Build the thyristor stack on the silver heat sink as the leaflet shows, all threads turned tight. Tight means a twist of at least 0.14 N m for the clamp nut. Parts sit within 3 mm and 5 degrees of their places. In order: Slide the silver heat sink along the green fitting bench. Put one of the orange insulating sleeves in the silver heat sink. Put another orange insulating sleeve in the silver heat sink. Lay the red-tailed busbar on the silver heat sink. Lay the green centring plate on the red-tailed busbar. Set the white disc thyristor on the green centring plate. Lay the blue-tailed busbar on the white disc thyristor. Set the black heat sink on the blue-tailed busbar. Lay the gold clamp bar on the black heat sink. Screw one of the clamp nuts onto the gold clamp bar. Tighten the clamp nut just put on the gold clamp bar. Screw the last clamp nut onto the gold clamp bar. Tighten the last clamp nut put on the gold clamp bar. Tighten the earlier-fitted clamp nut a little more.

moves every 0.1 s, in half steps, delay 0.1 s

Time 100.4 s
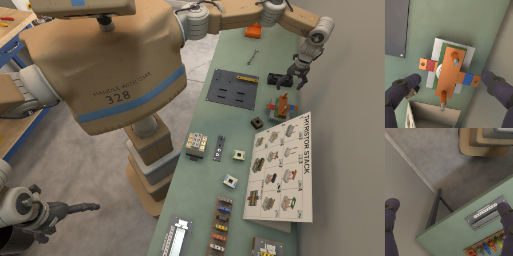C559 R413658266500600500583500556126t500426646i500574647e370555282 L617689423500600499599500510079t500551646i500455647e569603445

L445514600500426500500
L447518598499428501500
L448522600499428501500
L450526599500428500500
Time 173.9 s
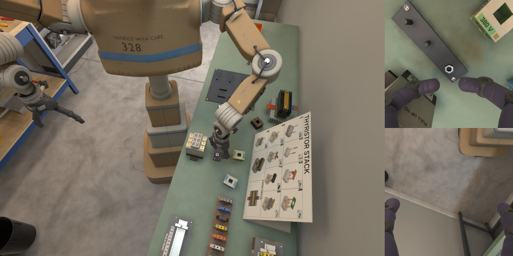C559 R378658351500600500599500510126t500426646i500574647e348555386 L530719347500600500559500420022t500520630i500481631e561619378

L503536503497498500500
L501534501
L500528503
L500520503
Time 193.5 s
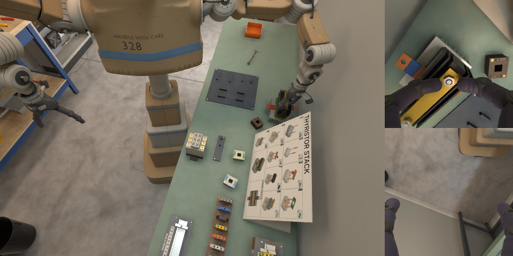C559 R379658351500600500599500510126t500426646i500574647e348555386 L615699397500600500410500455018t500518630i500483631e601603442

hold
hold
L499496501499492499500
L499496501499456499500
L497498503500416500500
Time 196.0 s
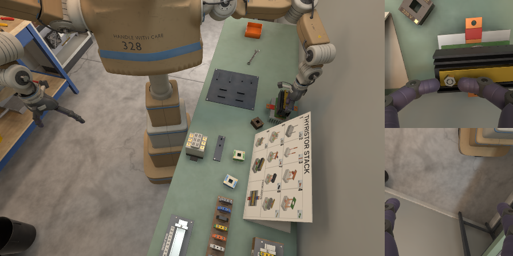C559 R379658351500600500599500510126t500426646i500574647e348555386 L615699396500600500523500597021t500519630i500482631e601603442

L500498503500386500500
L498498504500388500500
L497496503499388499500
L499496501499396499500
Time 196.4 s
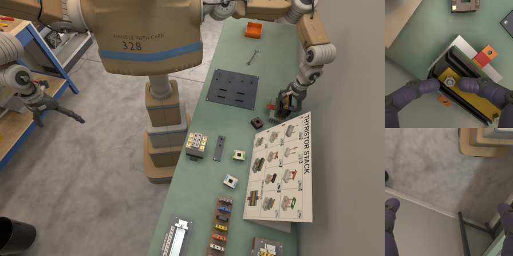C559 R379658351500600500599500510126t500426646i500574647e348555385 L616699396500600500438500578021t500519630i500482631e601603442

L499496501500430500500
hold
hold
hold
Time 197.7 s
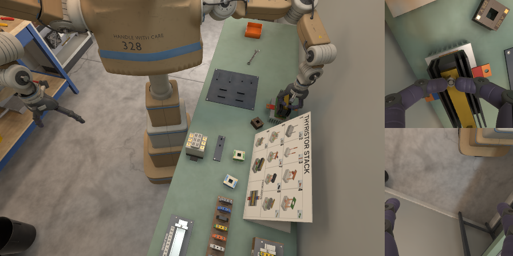C559 R379658351500600500599500510126t500426646i500574647e348555385 L616699396500600500417500556007t500514630i500490631e601603442

Lt500493497i500509494
Lt500490494i500515490
Lt500490494i500516489
L497498503500522500500t500489494i500517489
L497496503500566500500
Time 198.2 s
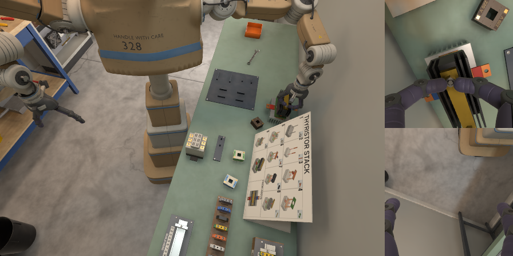C559 R379658351500600500599500510126t500426646i500574647e348555386 L616699396500600500420500560007t500514630i500490631e601603442

L497498503500600500500
L497498503500612500500
L497498503500612500500
L497498503500612500500
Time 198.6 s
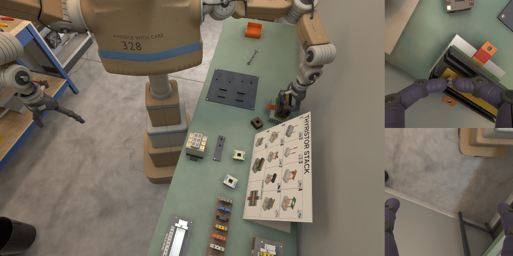C559 R379658351500600500599500510126t500426646i500574647e348555386 L615699396500600500482500598007t500514630i500490631e601603442

L498498504500614500500
L498498504500612500500
L498498504500612500500
L500498503500614500500
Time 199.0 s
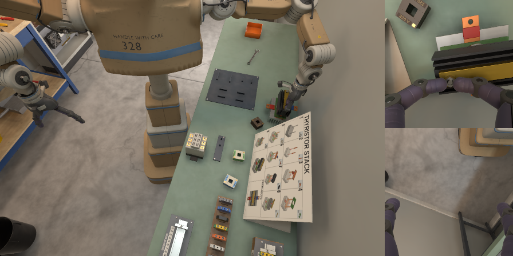C559 R378658351500600500599500510126t500426646i500574647e348555385 L615699397500600500559500581007t500513630i500490631e601603442

L500498503500612500500
L500498503500612500500
L500498503500614500500
L500498503500614500500
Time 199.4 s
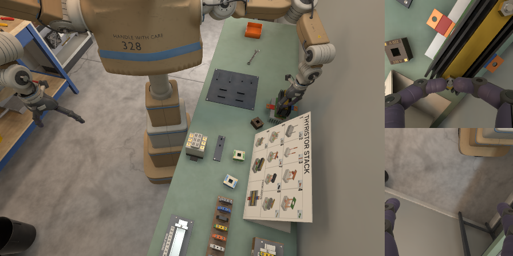C559 R378658351500600500599500510126t500426646i500574647e348555385 L615699397500600500599500514007t500513630i500490631e601603442

L500498503500614500500
L500498503500614500500
L500498503499614499500
L499498501499612499500
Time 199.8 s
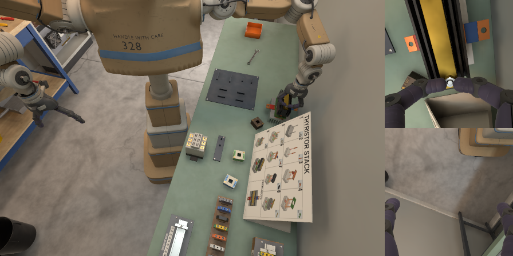C559 R379658351500600500599500510126t500426646i500574647e348555385 L615699397500600500579500439007t500513630i500490631e601603442

L500498500500614500500
L500498500500614500500
L499498501500614500500
L499498501500614500500
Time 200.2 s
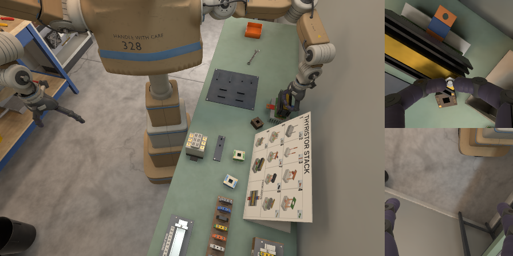C559 R379658351500600500599500510126t500426646i500574647e348555385 L616699397500600500510500401007t500513630i500490631e601603442

L499498501500614500500
L499498501500614500500
L499498501500612500500
L499498501500614500500
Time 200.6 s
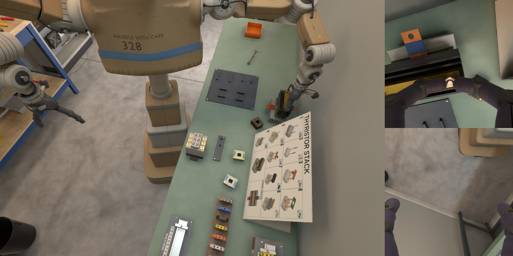C559 R379658351500600500599500510126t500426646i500574647e348555385 L616699397500600500434500424007t500513630i500490631e601603442

L499498501500588500500t500495497i500510495
L497498503500546500500t500499500i500501500
Lt500502500i500498500
L497498503t500505500i500495500
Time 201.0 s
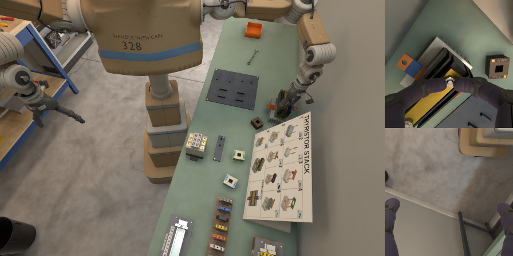C559 R379658351500600500599500510126t500426646i500574647e348555385 L616699397500600500410500456007t500514630i500490631e601603442

Lt500508500i500490500
Lt500504500i500493500
Li500496499
hold
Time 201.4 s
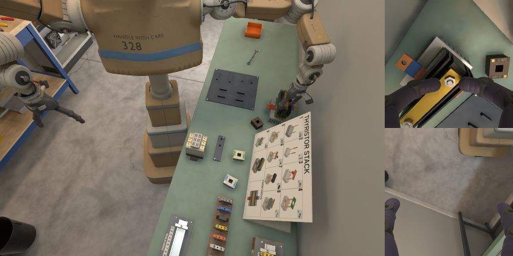C559 R379658351500600500599500510126t500426646i500574647e348555386 L616699397500600500410500456021t500520630i500482631e601603442

L497496503500476500500
L497496503500434500500
L497496503500400500500
L497496503499386499500
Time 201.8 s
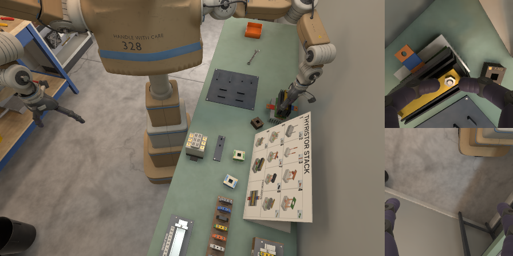C559 R379658351500600500599500510126t500426646i500574647e348555386 L616699397500600500427500432021t500519630i500482631e601603442

L497496503499386499500
L496496501500388500500
L496496501500386500500
L496496501500386500500
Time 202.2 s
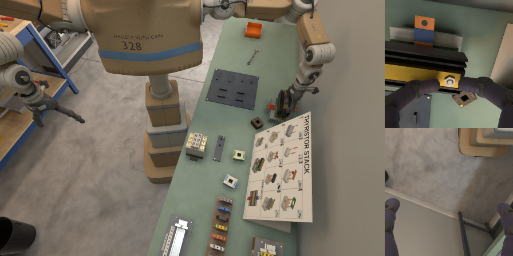C559 R379658351500600500599500510126t500426646i500574647e348555386 L616699397500600500499500400021t500519630i500482631e601603442

L497496503500386500500
L497496503500388500500
L497498503500388500500
L496498501500388500500
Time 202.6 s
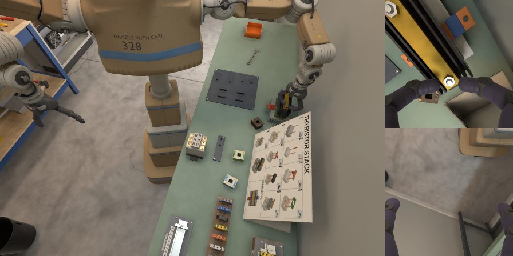C559 R379658351500600500599500510126t500426646i500574647e348555385 L615699397500600500578500438021t500519630i500482630e601603442

L497496500500388500500
L499496501500386500500
L499496501500386500500
L497496503500386500500
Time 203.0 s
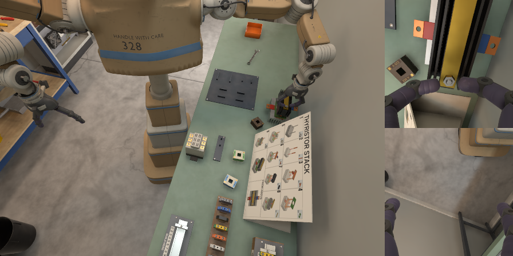C559 R379658351500600500599500510126t500426646i500574647e348555385 L615699397500600500599500512021t500519630i500482631e601603442

L497496503500386500500
L499496501499386499500
L499496501499386499500
L499496501500388500500
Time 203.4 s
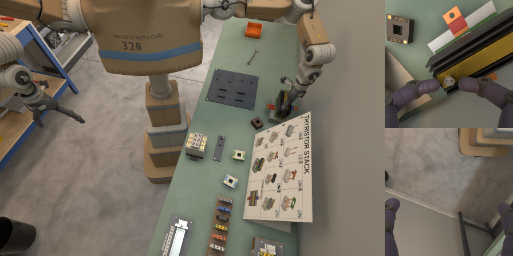C559 R379658351500600500599500510126t500426646i500574647e348555386 L616699396501600499559500581021t500519630i500482630e601603442

L499496501500390500500
L499496501500390500500
L497496503500386500500
L497498503499386501500
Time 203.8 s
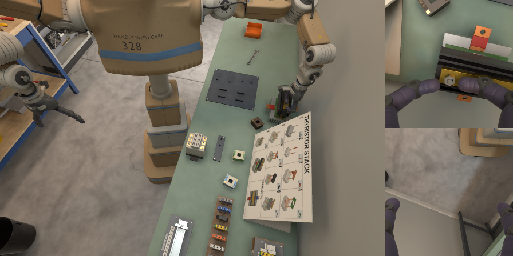C559 R379658351500600500599500510126t500426646i500574647e348555385 L616699396500600500493500600021t500519630i500482630e601603442

L498498504499388499500
L500496503499388499500
L499496501500412500500
L497496503500454500500
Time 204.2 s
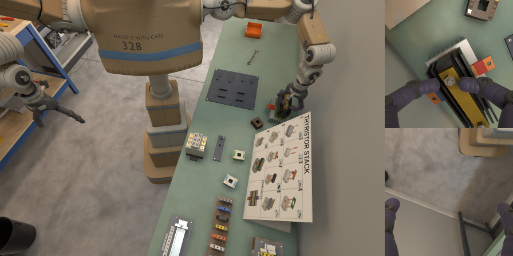C559 R379658351500600500599500510126t500426646i500574647e348555386 L616699397500600500420500561021t500519630i500482630e601603442

hold
hold
hold
Lt500493500i500505500
hold
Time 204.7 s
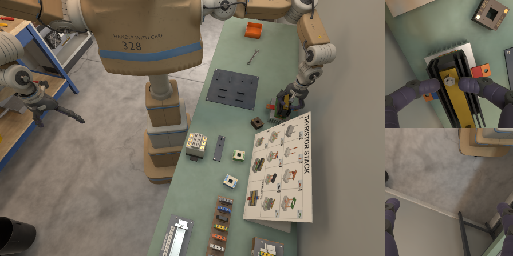C559 R379658351500600500599500510126t500426646i500574647e348555386 L616699397501600500417500556019t500518630i500482631e601603442

Li500505500
Lt500497500i500505500
Lt500502499i500505500
Li500505500
